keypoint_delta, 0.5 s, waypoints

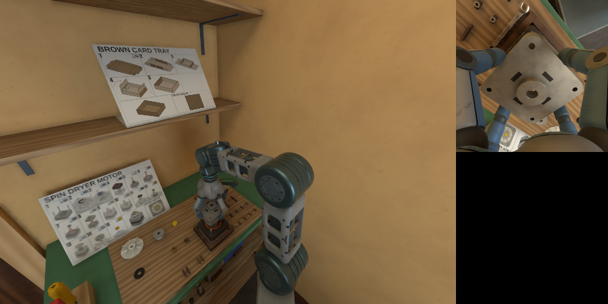R -69 551 482, 0 100 0, -74 0 -68, 100, tips 0 -59 157, 59 0 158, 0 60 157, -59 0 158. Base. Camera 731, 0 50 87, 100 0 0

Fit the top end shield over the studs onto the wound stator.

R500508499489500491511500511t500521496i467500493m500467493r533500493 B500500500
